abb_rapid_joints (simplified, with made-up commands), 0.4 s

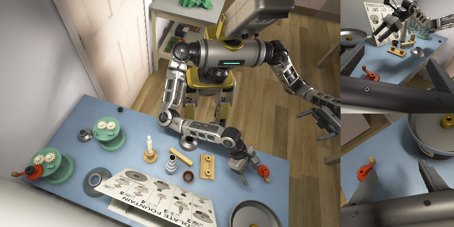R joints 56 16 -52 93 -136 69 14, 559 36 149, 52 50 -69, 69 -72 0, 72. L joints 5 43 25 98 -53 90 -67, 393 307 236, 27 -96 -7, -96 -26 -8, 110. Torso joints 383. Base. Camera 721 -334 926, -52 6 -85, 6 100 4
T_ROB_R: MoveAbsJ [55.9,15.8,-52.5,93.4,-136.0,69.4,14.4], v10, fine, tool0;
T_ROB_R: g_MoveTo 72.5;
T_ROB_L: MoveAbsJ [4.9,43.4,25.1,98.4,-53.2,89.9,-66.6], v10, fine, tool0;
T_ROB_L: g_MoveTo 110.0;
Set_torso [383.5];
Set_base [0.0,0.0,0.0];

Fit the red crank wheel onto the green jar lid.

T_ROB_R: MoveAbsJ [60.9,1.2,-58.0,72.5,-129.9,64.6,1.5], v300, fine, tool0;
